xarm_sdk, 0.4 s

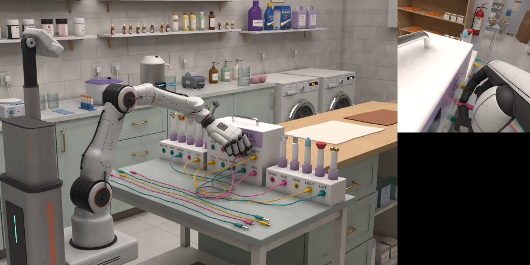R 739 -117 120, 42 -10 -90, 0 -99 11, 0, tips 24 53 154, 28 80 158, 9 64 89, -14 61 80, -31 59 72. Base. Camera -1011 -1597 746, 69 69 -22, 70 -71 0
arm.set_servo_cartesian([739.1, -116.5, 120.2, 173.0, -25.0, 3.0])
arm.set_gripper_position(0)
arm.move_thumb(24.1, 53.4, 154.5)
arm.move_index(28.1, 79.9, 158.5)
arm.move_middle(9.3, 64.0, 88.9)
arm.move_ring(-14.0, 61.1, 79.8)
arm.move_little(-31.0, 59.1, 72.5)
base.move(0.0, 0.0, 0.0)

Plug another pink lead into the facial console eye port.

arm.set_servo_cartesian([744.2, -114.1, 119.4, 173.0, -24.9, 3.3])
arm.set_gripper_position(2)
arm.move_thumb(28.9, 74.3, 142.5)
arm.move_index(31.2, 56.9, 143.5)
arm.move_middle(9.3, 63.2, 89.7)
arm.move_ring(-14.2, 60.9, 78.9)
arm.move_little(-30.3, 59.0, 72.5)
base.move(-0.1, 0.0, 0.0)
